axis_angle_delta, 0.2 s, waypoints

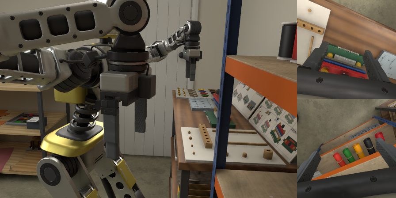R 291 -392 220, 0 0 -100, 0 100 0, 110. L 266 354 220, 1 0 -100, -41 91 0, 70. Base. Camera 464 -788 399, -31 92 -24, 94 33 2

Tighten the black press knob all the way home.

right position: 0.0 0.0 0.0
left position: -1.9 -1.3 0.2; rotation: -0.12 0.30 -0.95 2.2; gripper: 7.1
base: 0.0 0.0 0.0
